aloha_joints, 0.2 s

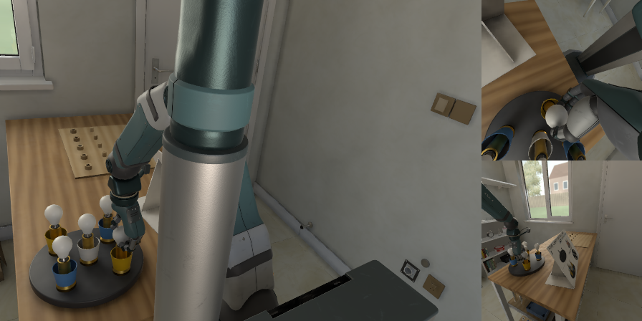R joints -6 24 115 41 170, 528 43 155, 58 17 -80, -77 -23 -60, 36, tips 7 20 124, 22 72 125, 4 70 125. Torso joints 614. Base. Camera -235 280 796, 71 -55 -44, -55 -82 14
[-0.109, 0.420, 2.003, 0.721, 2.961, 0.38, 0.007, 0.020, 0.124, 0.022, 0.072, 0.125, 0.004, 0.070, 0.125, 0.614, 0.000, 0.000, 0.000]

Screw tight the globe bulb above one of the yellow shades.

[-0.104, 0.423, 1.999, 0.718, 2.962, 0.42, 0.007, 0.017, 0.124, 0.023, 0.075, 0.125, 0.004, 0.074, 0.125, 0.614, 0.000, 0.000, -0.001]
